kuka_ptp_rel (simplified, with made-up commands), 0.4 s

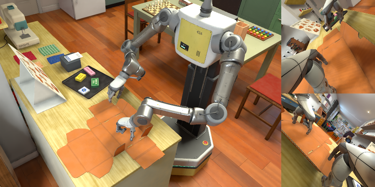R joints 18 40 -47 123 -2 -75 56, 572 -186 48, 23 -5 -97, 97 13 22, 35, tips 13 16 131, 17 86 133, 7 47 79, -11 44 71. L joints 49 32 -54 89 64 -56 -24, 686 49 20, 13 4 -99, -25 97 1, 54, tips 11 -3 134, 16 -99 135, 7 -47 80, -11 -43 72. Torso joints 789. Camera 1231 710 1096, -52 -53 -67, -74 68 4

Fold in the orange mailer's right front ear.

R: PTP_REL {A1 -0.12, A2 -0.04, A3 -0.20, A4 0.04, A5 -0.58, A6 -0.06, A7 0.06}
R: GRIP(42.0)
R: SET_thumb({thumb_x 0.1, thumb_y -8.7, thumb_z -0.6})
R: SET_index({index_x 0.0, index_y 8.1, index_z 0.3})
R: SET_middle({middle_x 0.0, middle_y 0.5, middle_z 1.4})
R: SET_ring({ring_x 0.0, ring_y 0.0, ring_z 1.8})
L: PTP_REL {A1 -0.41, A2 -0.76, A3 -0.40, A4 -1.86, A5 0.14, A6 1.03, A7 -1.31}
L: GRIP(53.9)
